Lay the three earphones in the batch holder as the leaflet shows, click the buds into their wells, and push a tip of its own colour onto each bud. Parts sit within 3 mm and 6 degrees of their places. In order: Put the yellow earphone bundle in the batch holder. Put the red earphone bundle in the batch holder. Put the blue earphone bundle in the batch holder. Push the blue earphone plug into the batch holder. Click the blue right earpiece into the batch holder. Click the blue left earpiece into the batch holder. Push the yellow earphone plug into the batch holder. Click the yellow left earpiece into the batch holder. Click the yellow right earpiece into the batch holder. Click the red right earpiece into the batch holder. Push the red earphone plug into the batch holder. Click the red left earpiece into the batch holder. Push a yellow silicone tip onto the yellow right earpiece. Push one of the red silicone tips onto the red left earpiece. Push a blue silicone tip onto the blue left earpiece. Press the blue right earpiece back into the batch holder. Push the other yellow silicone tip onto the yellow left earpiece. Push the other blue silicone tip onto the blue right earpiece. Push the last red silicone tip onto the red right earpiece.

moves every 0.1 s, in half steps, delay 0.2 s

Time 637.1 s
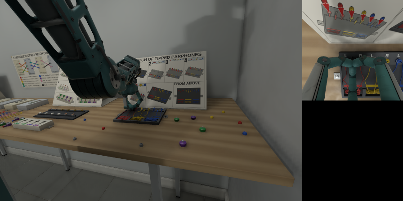C517 R469560414505598517567509426000t500492635i507504636m493504636e467508327

R500492500t500511491i485491485m516491485
Rt500507495i490494491m511494491
R502498500t500502498i495497496m506497496
Rt500499501i499500500m501500500
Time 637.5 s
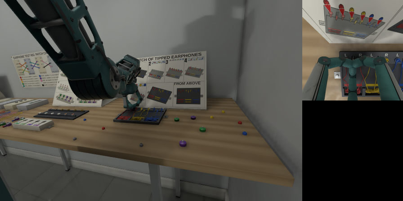C517 R469559414506598517567509426000t500493634i506503635m494504635e467508326

Rt500499501
Rt500499500i499500499m501500499
R502490491t500499500i500500499m501500499
R504472476498500500500t500497500i502501499m498501499
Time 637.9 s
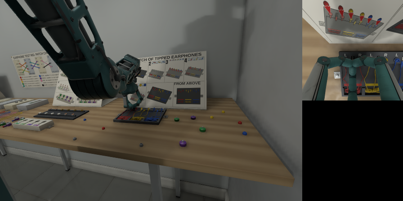C517 R469559414506598517567509426000t500492635i507504636m493504636e467508326

R509466454494500501500t500495501i505503501m495503500
R516480434488500503500t500495501i506503501
R518494419487500505500i504502501
R519498414485500506500t500499500
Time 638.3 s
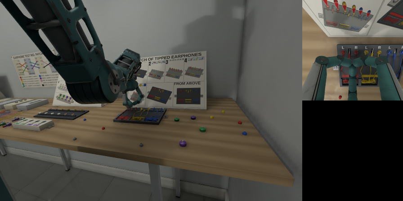C517 R470553408505599515567508426007t500487636i510506636m490506636e467510323

R518498419485500504500
R518498425486500503500t500501500i499500500
R515500438488500503500m501500500
R512500451
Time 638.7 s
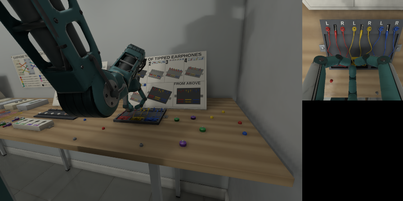C517 R475553388501600504566502425012t500486636i513507637m488507636e468514312

R507500469494500501500
R503500487
Rt500501500i499499500
hold
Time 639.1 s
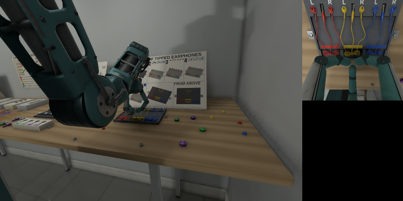C517 R476553381500600500566500425011t500486636i512507636m488507636e468515308

hold
hold
R502520514500482500500
R502538524500468500500
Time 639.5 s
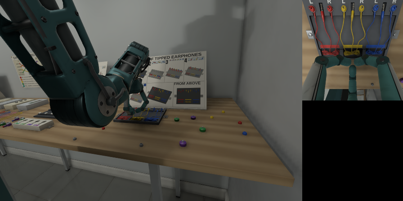C517 R476553381500600500566500425009t500487636i511506636m488507636e468515308

R502542522500476500500
R501534510
R500520502502498500500
R501508498502500500500
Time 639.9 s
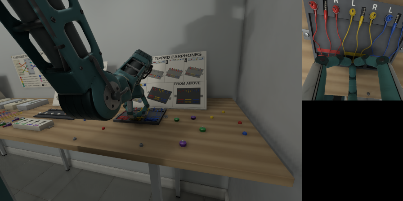C517 R477560385500600500577500436009t500487636i511506636m488507636e470514312

R501504498500510500500
R503504497498520500500
R505504497500526500500m500500502
R505504497500526500500t500500501
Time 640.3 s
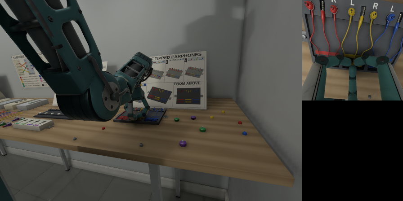C517 R477561385500600500574500433009t500487636i511506636m489506635e470514311

R505504497500526500500
R505504497500524498500m499501503
R505504497500516498500
hold
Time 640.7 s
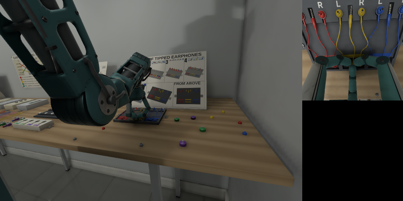C517 R477561385500600501560501420008t500487637i511506636m490506636e468515308

R504506499500496500500m498501502
R502506500500488500500
R502502500m497502503
R501498498
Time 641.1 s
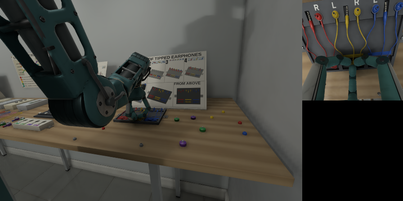C517 R478561385500600501560501420008t500487637i511506636m490506636e468515308

R501492498498500500500
R501486498
R500486500m500500499
Rm501499498
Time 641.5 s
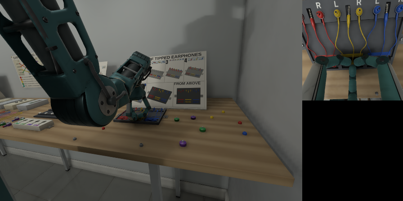C517 R478560384500600500562500421010t500487637i511506636m488507638e469515309

Rt500500499
hold
R500496500
R499476494500496500500
R497456488500494500500
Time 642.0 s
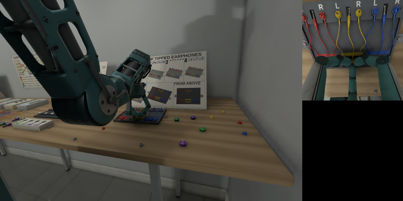C517 R478558384500600500562500421009t500487636i511506636m488507637e469515309

R494456485500492500500
R492468484500492500500
R495484487
R499494494498498500500
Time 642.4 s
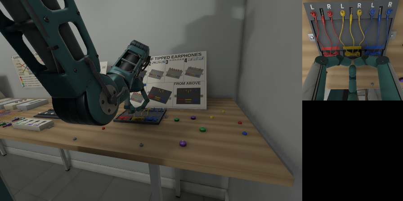C517 R477551382500600501565500424009t500487636i511506636m488507637e469515309

hold
hold
hold
R504508532506500499500t500505500i496498500m505497500
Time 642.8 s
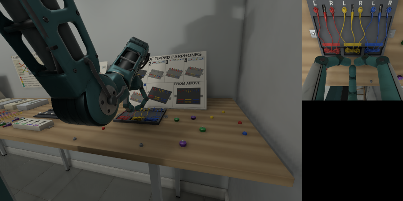C517 R476550381500600500566500425009t500487636i511506636m488507637e469515309

R510514563511500495500
R515520581517500494500i496497500m505497500
R517522582519500493500t500504500i496497500m505497499
R516526577517500496500t500502499i497498498m503498497
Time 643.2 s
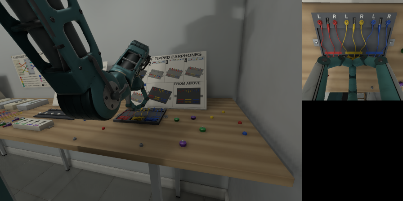C517 R478551389502600505567502425001t500491636i508505637m492505637e469514312

R513530565515500496500t500503498i496498497m504498497
R506534540m504497497
R503534518
R507522502
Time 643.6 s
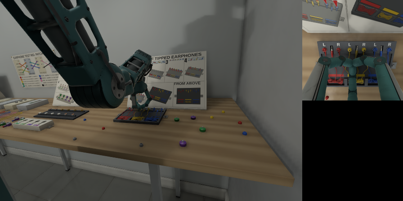C517 R481557404505599515567508426000t500492636i507504637m493504637e471511319

R515508496502500500500
R519502493
R519502493
R512496497
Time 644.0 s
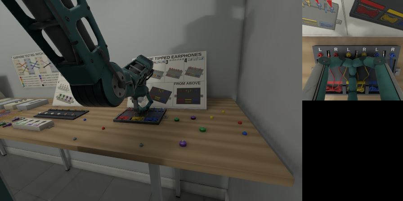C517 R482561405505598517567509426000t500492636i506504637m493504637e472511320

R504490499t500507495i490494492m510494491
R500490500t500512491i484491485m517490484
Rt500514489i481489482m519489481
hold
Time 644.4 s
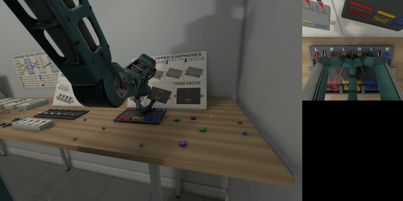C517 R485560405505598517567509426000t500493636i506504636m494504637e472511319

Rt500512491i483490485m517490484
R500498500498500500500t500508494i488493490m512493489
R500484500490500502500t500504497i494496494m507496494
R498470500483500504500t500500499i499499498m502499498
R498468500479500507500
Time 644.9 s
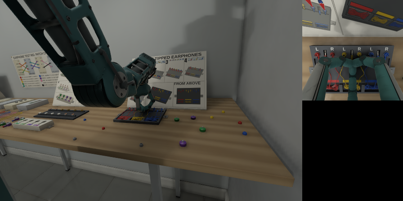C517 R485559404505599516567509426000t500493636i506503636m494503636e472511320

R498476500477500508500m502499498
R498488500485500506500
hold
R499500496
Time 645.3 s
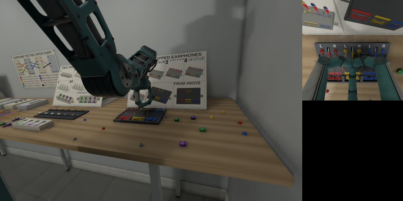C517 R484553404500600501566501425000t500492635i507504636m493504637e475505329

hold
hold
hold
R504514517519500493500
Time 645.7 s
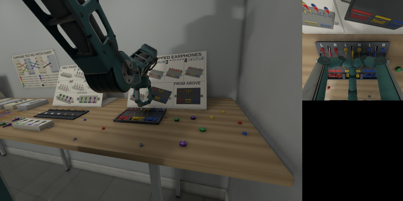C517 R484553404500600500566500425000t500492635i507504636m493504637e475505328

R510528530534500489500
R508534523527500491500
R505530511
R501520504
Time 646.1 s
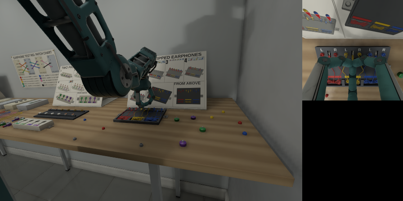C517 R485557408504599515567508426000t500492635i507504636m493504637e474508324

hold
R501498498t500501500
R501492498
R501490498
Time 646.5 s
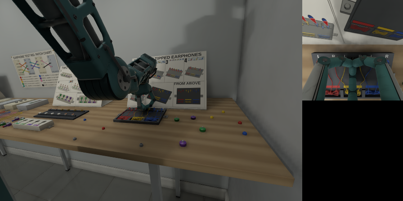C517 R485560409506598517567509426000t500492635i507504636m493504636e474508324

R500494500
hold
hold
R502480485
